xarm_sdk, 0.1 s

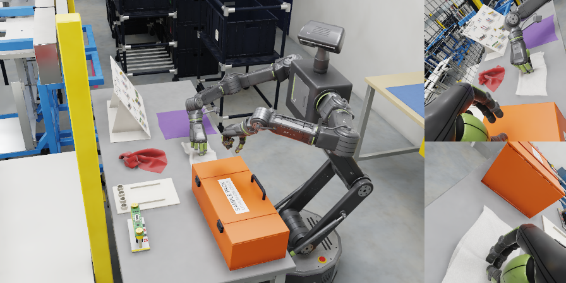R 534 -37 20, 1 2 -100, 1 100 2, 0, tips 16 43 122, 23 57 124, 7 57 124, -10 43 56, -22 42 51. L 482 263 239, 5 -7 -100, -58 81 -9, 21, tips 15 -29 125, 23 -65 126, 6 -65 125, -10 -40 66, -22 -39 59. Base. Camera 965 1687 1257, -22 -80 -55, -97 25 3
right.set_servo_cartesian([534.1, -37.4, 20.1, 178.7, 0.6, 179.2])
right.set_gripper_position(0)
right.move_thumb(16.2, 42.6, 121.5)
right.move_index(23.3, 57.5, 124.2)
right.move_middle(6.8, 56.7, 124.2)
right.move_ring(-9.7, 42.7, 55.9)
right.move_little(-21.8, 41.5, 50.7)
left.set_servo_cartesian([482.0, 262.7, 238.6, -175.0, 0.0, -144.7])
left.set_gripper_position(190)
left.move_thumb(15.2, -28.7, 124.7)
left.move_index(23.4, -65.2, 125.7)
left.move_middle(6.4, -65.1, 125.4)
left.move_ring(-9.8, -40.4, 65.9)
left.move_little(-21.7, -39.5, 59.5)
base.move(0.0, 0.0, 0.0)

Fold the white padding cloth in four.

right.set_servo_cartesian([533.7, -36.9, 29.0, 179.2, 0.3, 179.2])
right.move_thumb(16.9, 56.7, 115.4)
right.move_index(21.9, 49.9, 121.8)
right.move_middle(5.5, 48.5, 120.5)
right.move_ring(-9.8, 42.9, 55.8)
right.move_little(-21.5, 41.5, 50.6)
left.set_servo_cartesian([482.0, 262.6, 238.6, -175.0, 0.0, -144.7])
left.move_thumb(14.9, -28.2, 124.6)
left.move_middle(5.9, -65.2, 125.4)
left.move_ring(-9.8, -40.4, 66.0)
left.move_little(-21.5, -39.5, 59.6)
base.move(-0.1, 0.0, 0.0)
